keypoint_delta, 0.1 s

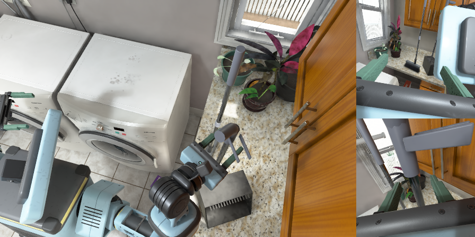R 118 595 219, 72 15 68, 69 0 -73, 60. L -555 753 402, 100 7 6, 5 8 -100, 110. Camera 2226, -2 90 44, 100 2 0

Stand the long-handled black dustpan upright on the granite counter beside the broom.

R482502483499500500499500500 L500500500
